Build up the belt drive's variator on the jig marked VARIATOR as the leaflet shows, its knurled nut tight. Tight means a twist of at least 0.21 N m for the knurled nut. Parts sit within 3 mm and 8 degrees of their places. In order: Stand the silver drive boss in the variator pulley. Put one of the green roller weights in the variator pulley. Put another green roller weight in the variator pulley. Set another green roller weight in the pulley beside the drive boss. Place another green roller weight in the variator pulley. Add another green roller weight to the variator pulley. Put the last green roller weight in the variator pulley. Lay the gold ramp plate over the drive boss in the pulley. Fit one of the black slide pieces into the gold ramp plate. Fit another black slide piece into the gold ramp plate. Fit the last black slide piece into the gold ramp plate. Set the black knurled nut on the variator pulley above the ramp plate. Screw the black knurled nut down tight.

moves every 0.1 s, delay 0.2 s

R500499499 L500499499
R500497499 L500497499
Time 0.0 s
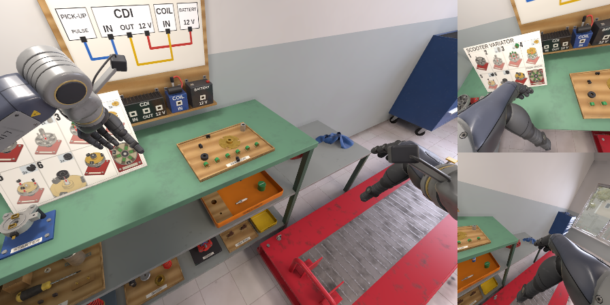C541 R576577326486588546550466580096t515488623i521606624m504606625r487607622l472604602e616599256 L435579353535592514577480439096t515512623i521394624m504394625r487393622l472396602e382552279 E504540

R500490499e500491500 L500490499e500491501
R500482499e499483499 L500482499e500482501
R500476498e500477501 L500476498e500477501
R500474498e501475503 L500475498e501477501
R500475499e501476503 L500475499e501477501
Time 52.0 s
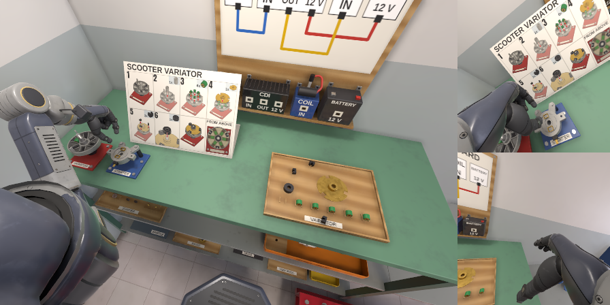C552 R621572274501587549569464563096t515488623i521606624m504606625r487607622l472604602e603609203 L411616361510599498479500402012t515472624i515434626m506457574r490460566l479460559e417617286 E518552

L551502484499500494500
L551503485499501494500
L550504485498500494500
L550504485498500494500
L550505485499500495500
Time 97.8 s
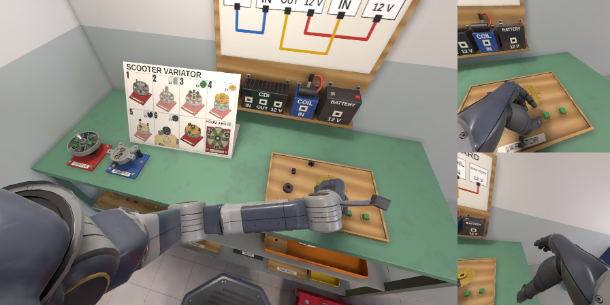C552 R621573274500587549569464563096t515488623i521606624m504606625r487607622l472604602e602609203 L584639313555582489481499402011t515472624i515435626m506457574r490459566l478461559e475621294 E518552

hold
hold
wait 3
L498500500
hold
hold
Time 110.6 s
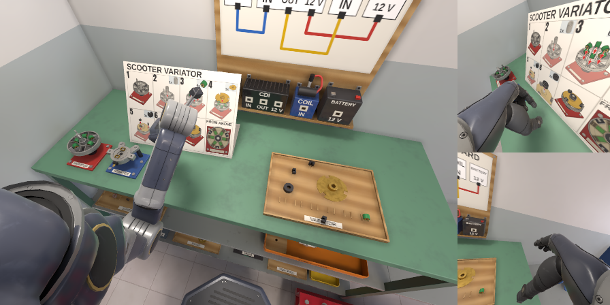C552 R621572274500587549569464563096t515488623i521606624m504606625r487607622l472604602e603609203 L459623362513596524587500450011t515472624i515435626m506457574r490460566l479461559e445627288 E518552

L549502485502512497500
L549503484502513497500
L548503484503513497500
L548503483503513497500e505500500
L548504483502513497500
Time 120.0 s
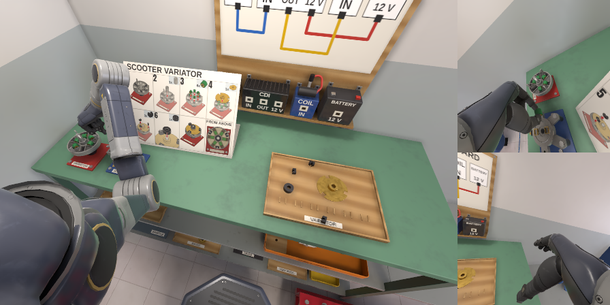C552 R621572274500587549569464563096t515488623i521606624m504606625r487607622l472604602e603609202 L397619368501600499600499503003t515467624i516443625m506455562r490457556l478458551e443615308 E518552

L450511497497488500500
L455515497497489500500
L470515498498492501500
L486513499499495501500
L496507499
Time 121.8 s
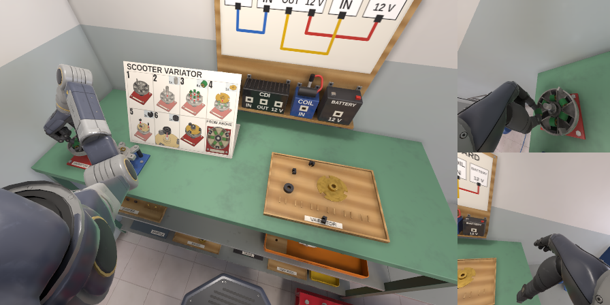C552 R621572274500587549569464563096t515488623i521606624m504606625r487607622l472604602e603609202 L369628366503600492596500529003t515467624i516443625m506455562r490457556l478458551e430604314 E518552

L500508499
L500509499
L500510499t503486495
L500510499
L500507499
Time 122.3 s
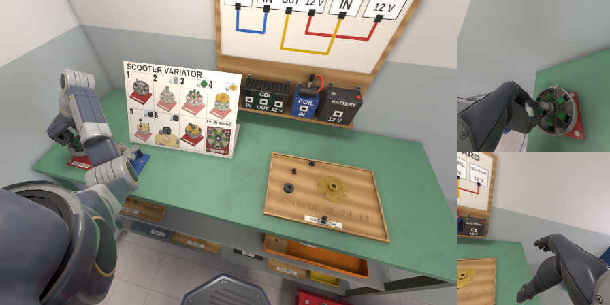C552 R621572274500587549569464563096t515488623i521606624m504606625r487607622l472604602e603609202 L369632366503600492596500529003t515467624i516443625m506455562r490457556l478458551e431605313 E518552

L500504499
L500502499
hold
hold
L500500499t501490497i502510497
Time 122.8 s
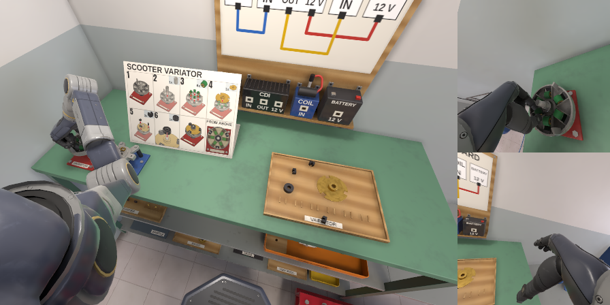C552 R621572274500587549569464563096t515488623i521606624m504606625r487607622l472604602e603609203 L369636366503600492596500529003t516466624i516443625m506455562r490457556l478458551e431606313 E518552

Lt500497499i500503499
Lt500501500i500499500
Lt500502500i500498500
Lt500503500i500497500
Lt500503500
Li499498500
Lt500500501i499497499m500501505r500502504l500502504
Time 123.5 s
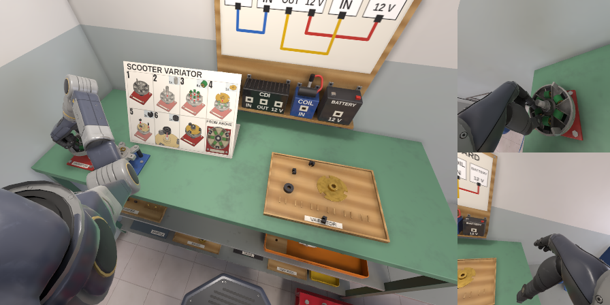C552 R621572274500587549569464563096t515488623i521606624m504606625r487607622l472604602e603609203 L369636366503600492596500529007t516469624i516440626m506455562r490457556l478458551e431606313 E518552

L500498499t500503501i500494500m500501504r500501504l500501503
L500494499t500509500i500488500m500501508r500502507l501502506
L502488499500501500500m500500504l500500503
L511478500501503500500m500499504r500500503l500500503e501501499
L523472502503506501500m500500504r500500502l500500502
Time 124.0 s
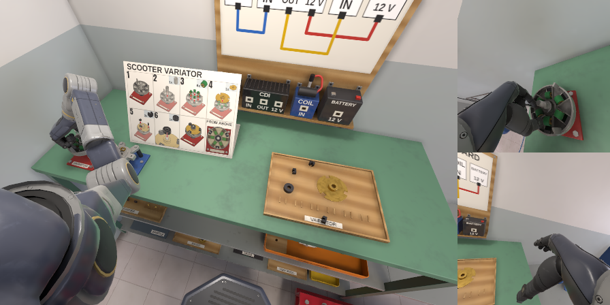C552 R621572274500587549569464563096t515488623i521606624m504606625r487607622l472604602e603609202 L369634366503600492596500528018t516476624i515430626m507456569r490459562l478460556e431606313 E518552

L537476504504508501500r500500502
L548483505504509501500
L552488505504510500500r500500501l501500501
L552491505504510500500r500500501
L552494505504510500500
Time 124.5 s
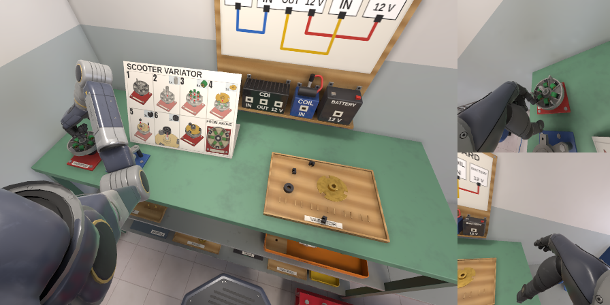C552 R621572274500587549569464563096t515488623i521606624m504606625r487607622l472604602e603609203 L387622369500600498599501515024t515480624i515426625m507456574r490460565l478460558e437610311 E518552

L552496504504509500500l500501501
L552496503504509499500
L553497502504510499500
L553498501504510499500
L552498500505510499500
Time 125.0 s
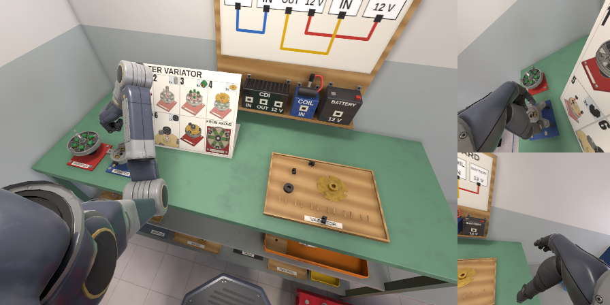C552 R621572274500587549569464563096t515488623i521606624m504606625r487607622l472604602e603609202 L417619372500600506600500496024t515480624i515426625m507456574r490460566l479461560e449616307 E518552

L552499498505510499500
L552500497504510499500
L552500497504510498500e511504493
L552500495504510498500
L551501494504509498500
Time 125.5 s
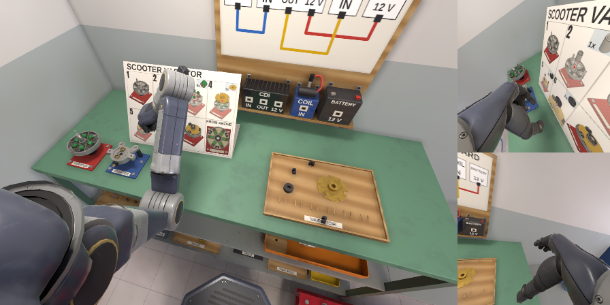C552 R621572274500587549569464563096t515488623i521606624m504606625r487607622l472604602e603609203 L447619372503599515597501477024t515480624i515426625m507456574r490460566l479461560e458620302 E518552

L551501493504509498500
L551502491504510498500
L551502490504510498500
L550503489504510497500
L550503487504510497500
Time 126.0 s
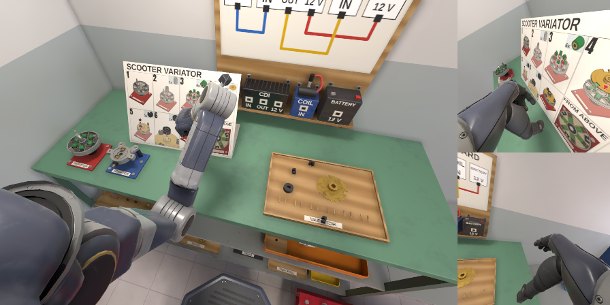C552 R621572274500587549569464563096t515488623i521606624m504606625r487607622l472604602e603609203 L476620369509597522591500459024t516480624i515426625m507456574r490460566l479461560e465622297 E518552

L550503486504510497500
L549504485504510497500
L548505484503510497500
L548505483503510497500
L548504482504510497500
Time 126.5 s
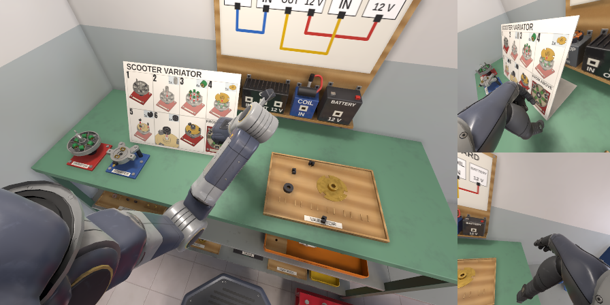C552 R621572274500587549569464563096t515488623i521606624m504606625r487607622l472604602e603609203 L505622361518595526582500442024t516480624i515426625m507456574r490460566l479461560e472623293 E518552

L547505481504510497500e509498497
L547506480503510496500
L546507479503510496500
L546507479503510496500
L546507478503510496500
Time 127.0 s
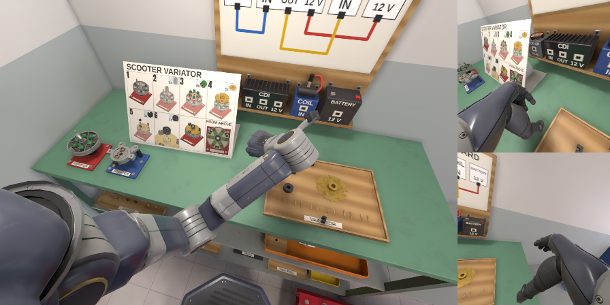C552 R621572274500587549569464563096t515488623i521606624m504606625r487607622l472604602e602609203 L533625351529592528569500428024t516480624i515426625m507456574r490460566l479461560e478623290 E518552

L546508478503510496500
L545509478502510496500
L544511478502510496500
L544513478502510495500
L542515481502510495500
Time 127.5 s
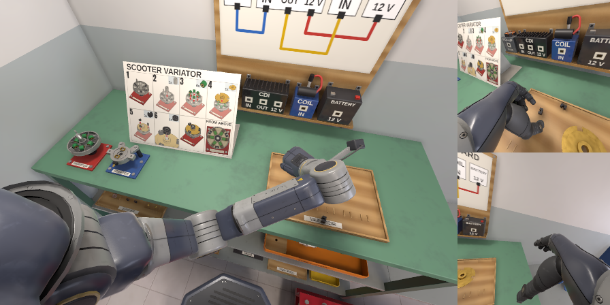C552 R621572274500587549569464563096t515488623i521606624m504606625r487607622l472604602e602609203 L560630339540588526554500416024t516480624i515426625m507456574r490460566l479461560e485621287 E518552

L537517485502509496500
L526515491502507497500
L514511497501504498500
L505505500500502499500
hold
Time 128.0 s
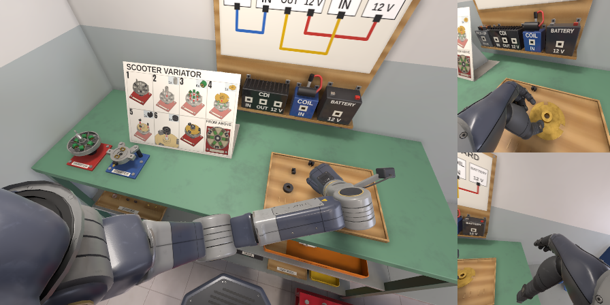C552 R621572274500587549569464563096t515488623i521606624m504606625r487607622l472604602e602609203 L580639332549584522541500409024t516480624i515426625m507456574r490460566l479461560e491618285 E518552

hold
hold
hold
L497500500
hold
L498499500
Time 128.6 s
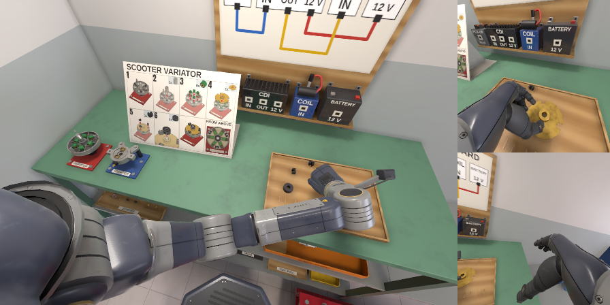C552 R621572274500587549569464563096t515488623i521606624m504606625r487607622l472604602e602609203 L581640332550584522540500408024t516480624i515426625m507456574r490460566l479461560e491618285 E518552

hold
hold
L503505501
L507511503
L509515504
L509515504500501499500
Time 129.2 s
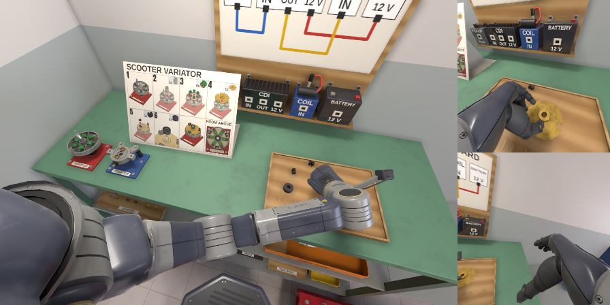C552 R621572274500587549569464563096t515488623i521606624m504606625r487607622l472604602e602609203 L582642332550584522540500408024t516480624i515426625m507456574r490460566l479461560e491618285 E518552

L506512502
L503507501
L501502500
hold
hold
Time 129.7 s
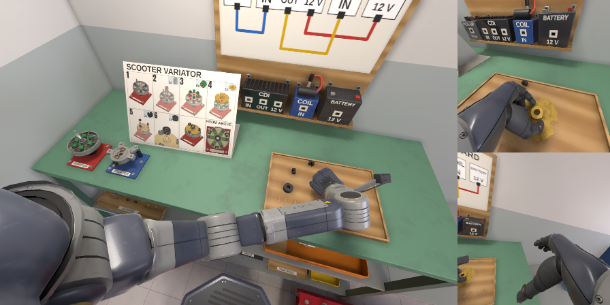C552 R621572274500587549569464563096t515488623i521606624m504606625r487607622l472604602e602609203 L586648334550584521539500408024t516480624i515426625m507456574r490460566l479461560e494616285 E518552

L499500499t500497500i500504500
Lt500496500i500505500
Li500505500
Lt499497500i499505500
Lt499497500i499505500
Li500505500
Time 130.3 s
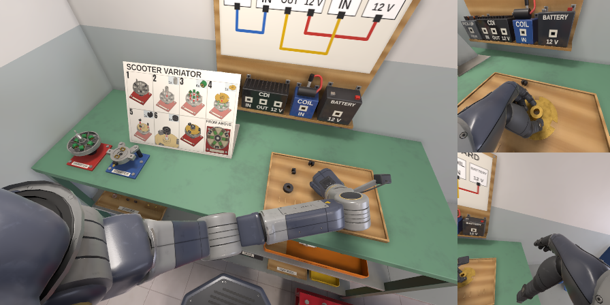C552 R621572274500587549569464563096t515488623i521606624m504606625r487607622l472604602e602609203 L586649334550584521539500408018t516476624i515431626m507456574r490460566l479461560e494616285 E518552

Lt500497500i500501499
Lt500496499i501507498r500500499l500500499
Lt501489498i502513497m500500497r500500497l501500497
Lt501492498i502511497
L499497500t501494499i501508498m500500497r500500497l501499497
L499492500m500500497r500500497l501500497
L489485501500499500500m500500497r500500497
L472480504500497500500t501492498m500500497r500500497l500500498e483509504
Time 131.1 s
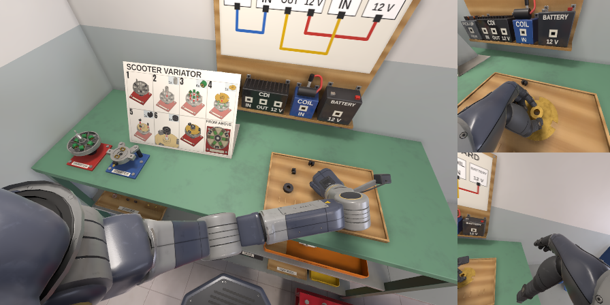C552 R621572274500587549569464563096t515488623i521606624m504606625r487607622l472604602e602609203 L586648334550584521539500408014t515475624i515435625m507456571r490460563l479461557e494616285 E518552

L458480506501496500500m500500497r500500497l500499498
L451483508501495500500t501491498i501508498m500500497
L448487508500495500500t501489498i502510498m500500497r500499498l500499498
L448489509500495500500t501487497i502512497m500500497
L448490509500495500500t501486496i502514496m500499498r499499498l500499499
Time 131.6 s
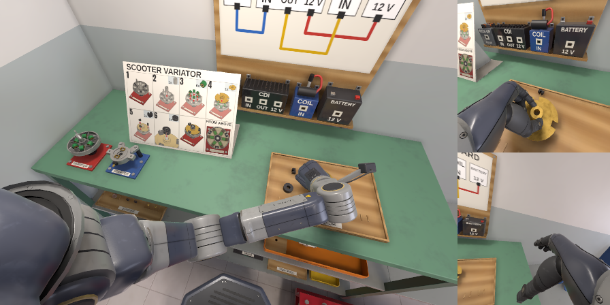C552 R621572274500587549569464563096t515488623i521606624m504606625r487607622l472604602e602609203 L570640337549584524544500410014t515475624i515435625m507456566r491460559l479460553e484622285 E518552

L447491509500495500500t501485496i502516495r499499499l500499499
L447491508500495500500t502484496
L448491508500495500500m500500499r500499499l500499499
L448492509501495501500r500499499
L448492509501495501500
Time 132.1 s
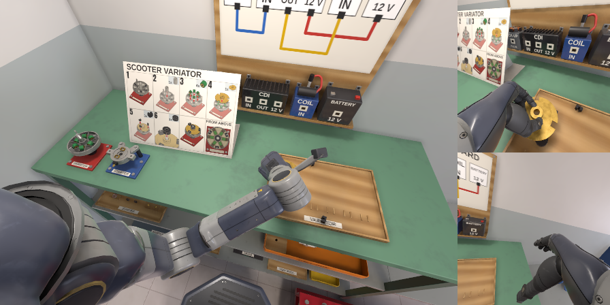C552 R621572274500587549569464563096t515488623i521606624m504606625r487607622l472604602e602609203 L541634342547584528552499415014t515474624i515435625m507455563r490458557l478459551e467630278 E518552

L448492508500495500500
L448492508500495500500
L448492508500495500500
L448493508500495500500
L447493509500495500500
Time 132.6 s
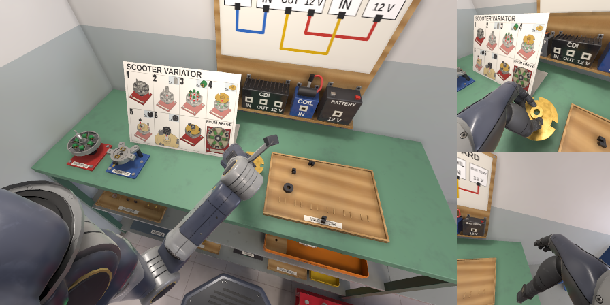C552 R621572274500587549569464563096t515488623i521606624m504606625r487607622l472604602e603609203 L512630347544584533560500420013t515474624i515435625m507455562r490458556l478458551e456633267 E518552

L448493509500495500500
L448493508501495500500
L448493508501495500500
L448493508500495500500
L448494508500495500500
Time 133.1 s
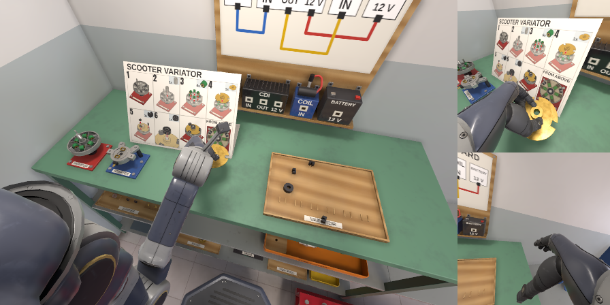C552 R621572274500587549569464563096t515488623i521606624m504606625r487607622l472604602e603609203 L484627352541584536567500426013t515474624i515435625m507455562r490458556l478458551e453633258 E518552

L447494508500495500500
L447494508500495501500
L448494508500495501500
L448494508500495500500
L448494508501495500500
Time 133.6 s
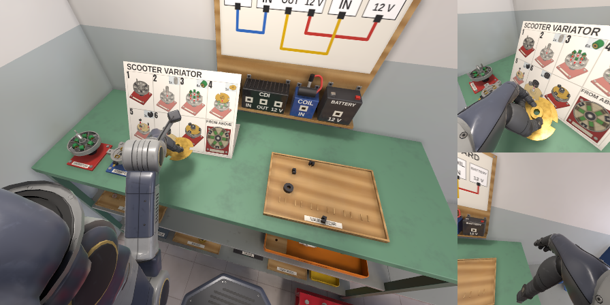C552 R621572274500587549569464563096t515488623i521606624m504606625r487607622l472604602e603609203 L454623357537584540573500432013t515474624i515435625m507455562r490458556l478458551e454633260 E518552

L448495509501495500500
L448495509500495500500
L448495508500495500500
L448495507500494500500
L448495507500494501500
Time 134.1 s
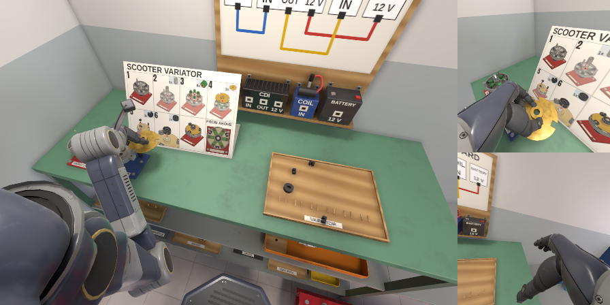C552 R621572274500587549569464563096t515488623i521606624m504606625r487607622l472604602e603609203 L426621362534584543579500439013t515474624i515435625m507455562r490458556l478458551e454632273 E518552

L448496508501495501500
L448497508501495500500e480489524
L448497508500495500500
L448497508500495501500
L450498508500495501500
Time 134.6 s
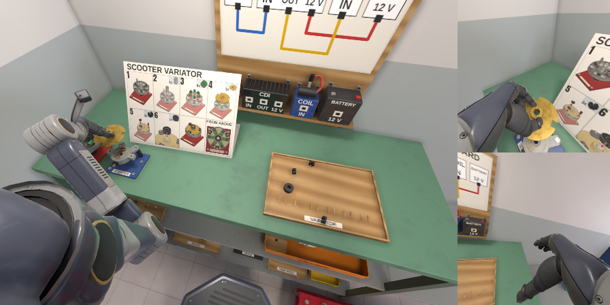C552 R621572274500587549569464563096t515488623i521606624m504606625r487607622l472604602e603609203 L397619367530584546585500447013t515474624i515435625m507455562r490458556l478458551e446627288 E518552

L452501508500495500500
L460503506501495500500
L474504503
L487504501500498501500
hold
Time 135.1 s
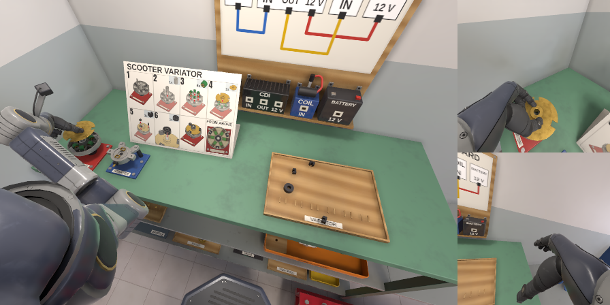C552 R621572274500587549568464563096t515488623i521606624m504606625r487607622l472604602e603609203 L370620372526584548589499454013t515474624i515435625m507455562r490458556l478458551e434619299 E518552

hold
hold
hold
hold
hold
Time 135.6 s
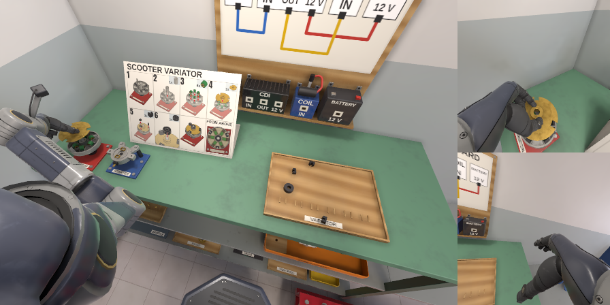C552 R621572274500587549569464563096t515488623i521606624m504606625r487607622l472604602e603609203 L366621373524584549589500455013t515474624i515435625m507455562r490458556l478458551e433618299 E518552

L501499499
hold
L501498498
hold
L500499499
